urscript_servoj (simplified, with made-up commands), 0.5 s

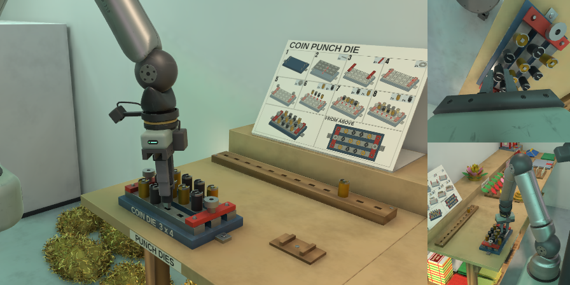R joints 18 24 -25 129 20 27 -6, 342 -260 83, 4 -6 -100, 80 60 0, 22. Torso joints 474. Base. Camera -116 -861 405, 67 69 -29, 72 -69 1
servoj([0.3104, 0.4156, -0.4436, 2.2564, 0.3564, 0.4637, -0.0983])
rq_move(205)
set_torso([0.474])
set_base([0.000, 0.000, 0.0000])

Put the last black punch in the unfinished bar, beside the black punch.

servoj([0.3293, 0.4388, -0.4224, 2.2591, 0.3776, 0.4378, -0.1145])
rq_move(255)
